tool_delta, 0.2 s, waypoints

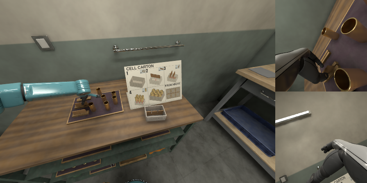R 47 -48 269, -84 26 47, 37 -34 86, 96, tips 15 -12 123, 21 106 124, 4 106 125. L -382 481 429, -39 91 -16, 38 0 -93, 11, tips 16 -29 124, 15 -66 125, 7 -44 74. Base. Camera 544, 0 67 74, 100 0 0

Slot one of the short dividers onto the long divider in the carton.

R500500500 L500501509500500500500t500500500i500500500m500500500 B500500500
